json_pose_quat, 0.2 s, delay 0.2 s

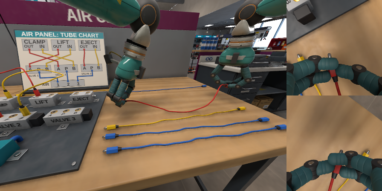R 571 -338 924, 8 -11 -99, -68 -73 3, 0, tips 0 -8 129, 12 0 128, -12 14 131. L 478 74 903, 3 32 -95, 94 -34 -9, 1, tips 0 10 129, 12 -3 127, -12 -12 131. Base. Head 0 26. Camera 200 0 1060, 90 0 -43, 0 -100 0
{"right": {"position": [0.571, -0.338, 0.924], "rotation": [0.038, 0.928, -0.365, 0.058], "gripper": 0.000, "thumb": [0.000, -0.008, 0.129], "index": [0.012, 0.000, 0.128], "middle": [-0.012, 0.014, 0.131]}, "left": {"position": [0.478, 0.074, 0.903], "rotation": [0.127, -0.812, -0.560, -0.106], "gripper": 0.001, "thumb": [0.000, 0.010, 0.129], "index": [0.012, -0.003, 0.127], "middle": [-0.012, -0.012, 0.131]}, "base": [0.000, 0.000, 0.000], "head": [0.001, 0.449]}

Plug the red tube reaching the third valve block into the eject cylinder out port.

{"right": {"position": [0.582, -0.257, 0.954], "rotation": [-0.047, 0.888, -0.457, 0.020], "thumb": [0.000, -0.002, 0.125], "index": [0.012, -0.002, 0.127], "middle": [-0.012, 0.003, 0.126]}, "left": {"position": [0.483, 0.078, 0.933], "rotation": [0.022, -0.822, -0.569, -0.016], "gripper": 0.000, "thumb": [0.000, 0.002, 0.123], "index": [0.012, -0.001, 0.126], "middle": [-0.012, 0.001, 0.124]}}
